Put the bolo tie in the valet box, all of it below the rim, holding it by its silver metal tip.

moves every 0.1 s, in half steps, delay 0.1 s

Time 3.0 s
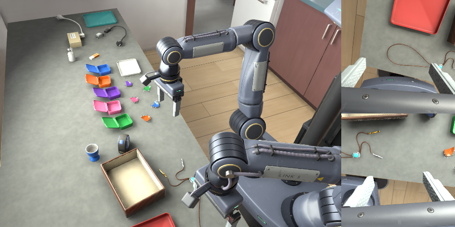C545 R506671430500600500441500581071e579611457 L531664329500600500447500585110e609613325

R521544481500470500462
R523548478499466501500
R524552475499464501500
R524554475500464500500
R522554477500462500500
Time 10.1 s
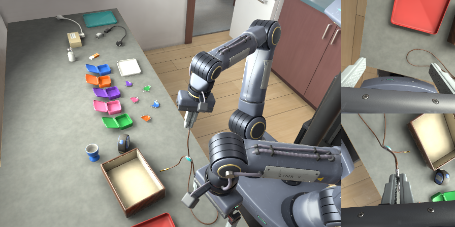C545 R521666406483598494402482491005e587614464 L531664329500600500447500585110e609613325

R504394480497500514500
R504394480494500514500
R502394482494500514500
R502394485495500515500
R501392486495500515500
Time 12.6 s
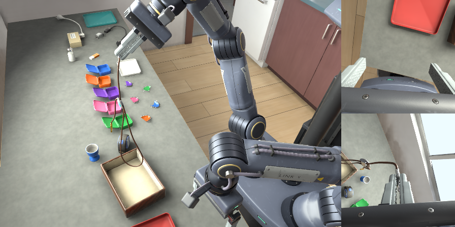C545 R471594397429566475432427501005e553613446 L531664329500600500447500585110e609613325

R494496497499500501500
R500498500
hold
hold
hold
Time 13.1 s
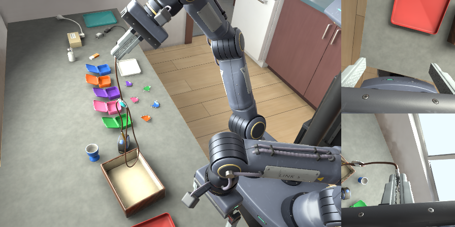C545 R470594397429565474432427502005e553613446 L531664329500600500447500585110e609613325

hold
hold
R504498499
hold
hold
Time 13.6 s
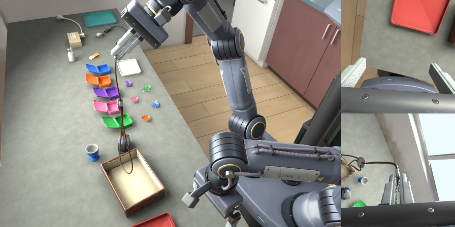C545 R470594396429566474432427502005e553613446 L531664329500600500447500585110e609613325

hold
hold
R504508502501500499500
R506522500502500496500
R506542500503500492500
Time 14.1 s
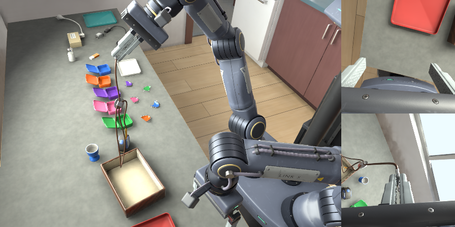C545 R470597396430567475431428501005e554613447 L531664329500600500447500585110e609613325

R506562500505500485500
R503582500506500480500
R504594502508500479500
R506596500508500479500
R506598500508500479500
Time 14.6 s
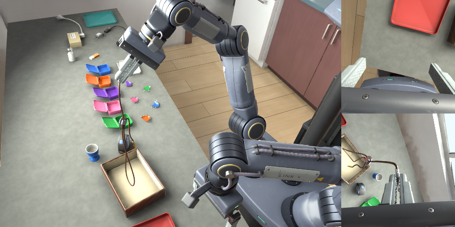C545 R471618396442578479420440498005e557613451 L531664329500600500447500585110e609613325

R504596499506500480500
R506596500508500482500
R506592500506500483500e490504507
R504596499506500480500
R506596497506500480500
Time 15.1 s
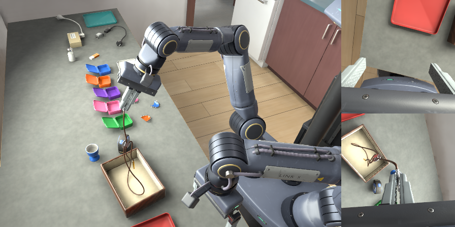C545 R471643396456588484411454495005e556613452 L531664329500600500447500585110e609613325

R507594493508498482500
R510592490506500483500
R512592486506500483500
R515594484506500483500
R512592483506500483500
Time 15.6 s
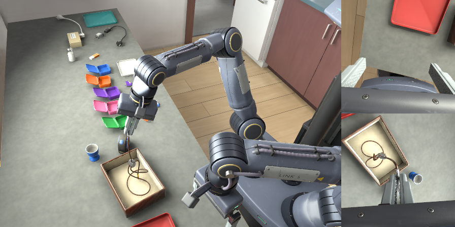C545 R473669393470595490405470492005e550615451 L531664329500600500447500585110e609613325

R512592486505500482500
R509590489505500482500
R504590502506500483500
R495588513508500485500
R486580524505500487500
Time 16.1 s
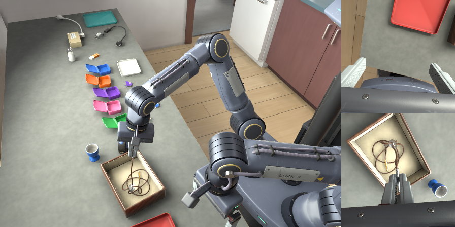C545 R474690392484599495402484491005e541619448 L531664329500600500447500585110e609612325

R482576530505500487500
R483568532503500489500
R483564532505500490500
R485564531505500490500
R486562524503500492500
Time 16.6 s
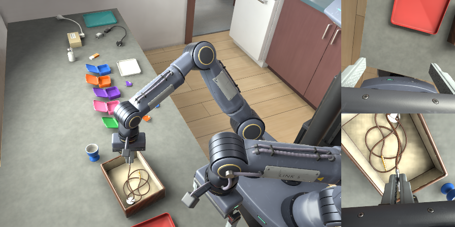C545 R469711400496600499401496490005e529627448 L531664329500600500447500585110e609612325

R489558518503500494500
R494556514502500496500
R498548507e477524505
R501542501
R503532500
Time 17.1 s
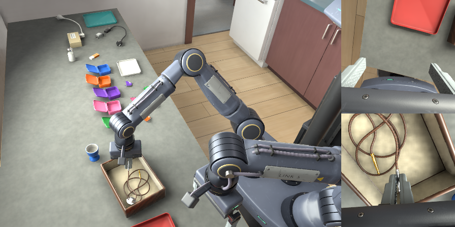C545 R467726403500600500400500490005e522634448 L531664329500600500447500585110e609613325

R503522497
R503510500
hold
hold
hold
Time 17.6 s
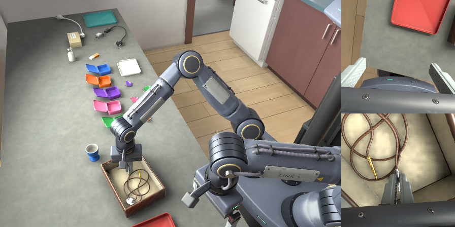C545 R467729403500600500400500490005e521635448 L531664329500600500447500585110e609613325

R501498499
hold
hold
R500498500
hold
hold
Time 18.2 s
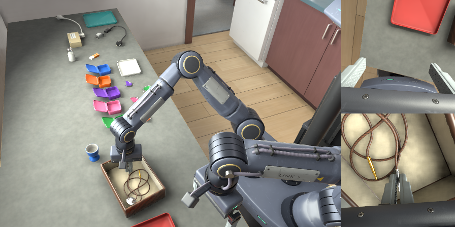C545 R467729403500600500400500490005e521635448 L531664329500600500447500585110e609613325

hold
R501498499500500500519
hold
hold
hold
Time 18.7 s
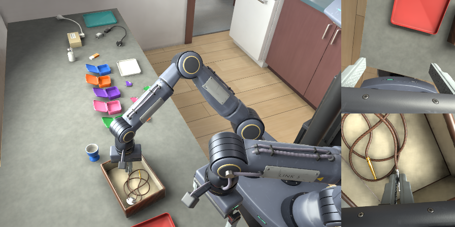C545 R467729403500600500400500490012e521635448 L531664329500600500447500585110e609613325

hold
hold
R503496500
R503488500
R503480500
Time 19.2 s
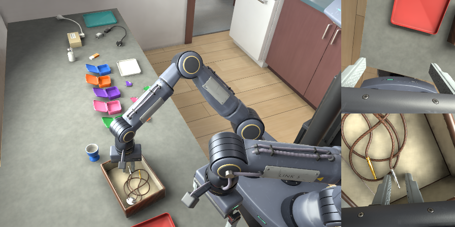C545 R467728403500600500400500490024e521635448 L531664329500600500447500585110e609613325

R501464499
R501448499
R503434500
R501424501
R501416504
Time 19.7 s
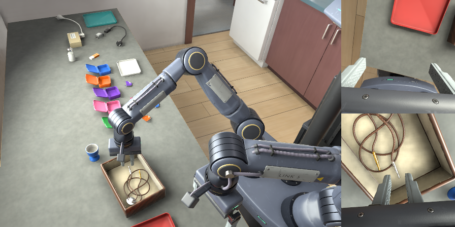C545 R467715403500600500400500490024e526630448 L531664329500600500447500585110e609613325

R500410508
R497408517
R493410522
R492424524
R495438521
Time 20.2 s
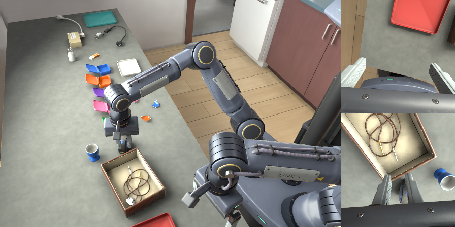C545 R465693408500600500400500490024e532625449 L531664329500600500447500585110e609613325

R497458517
R498474510
hold
hold
R503498500
